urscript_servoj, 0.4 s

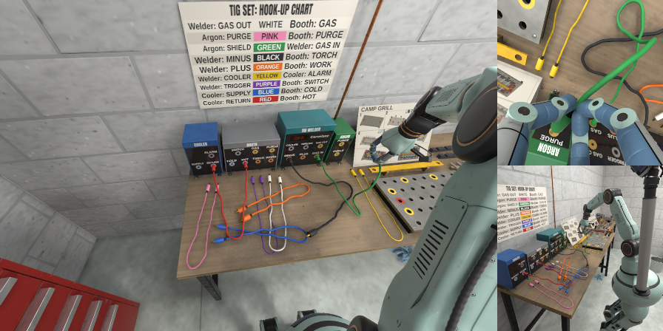R joints 40 26 85 15 54 -131, 468 -345 215, 22 -1 -98, 11 99 1, 0, tips 0 -13 147, 2 3 146, -7 4 142. Torso joints 283. Base. Head -8 46. Camera 52 199 685, 69 -10 -72, -14 -99 0
servoj([0.6969, 0.4469, 1.4800, 0.2669, 0.9502, -2.2851])
rq_move(255)
set_thumb([0.000, -0.013, 0.147])
set_index([0.002, 0.003, 0.146])
set_middle([-0.007, 0.004, 0.142])
set_torso([0.283])
set_base([0.000, 0.000, 0.0000])
set_head([-0.1376, 0.8032])

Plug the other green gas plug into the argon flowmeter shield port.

servoj([0.6191, 0.6378, 1.3917, 0.2652, 0.8244, -2.2280])
rq_move(210)
set_thumb([0.000, 0.014, 0.130])
set_index([-0.027, -0.015, 0.118])
set_middle([0.015, -0.009, 0.124])
set_base([0.000, 0.000, -0.0001])
